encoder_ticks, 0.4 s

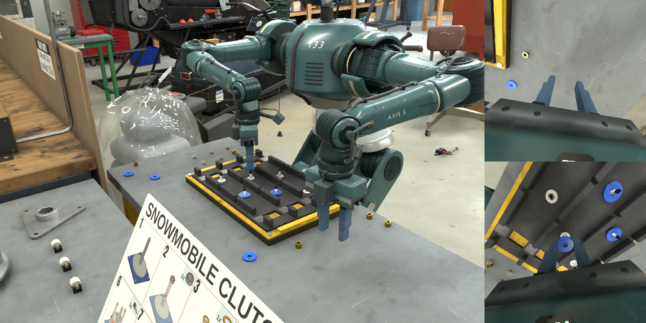R joints 93 4 -99 97 91 -80 -55, 364 68 77, 0 0 -100, 53 85 0, 30. L joints 111 74 -119 87 96 -82 18, 443 489 102, 0 1 -100, -12 99 1, 39. Torso joints 308. Base. Camera 979 1039 585, -48 -78 -40, -84 54 -5
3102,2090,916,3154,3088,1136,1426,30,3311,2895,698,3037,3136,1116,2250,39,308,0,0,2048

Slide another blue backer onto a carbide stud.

3086,2088,903,3151,3070,1148,1427,2,3311,2895,698,3037,3136,1116,2250,39,308,0,0,2048
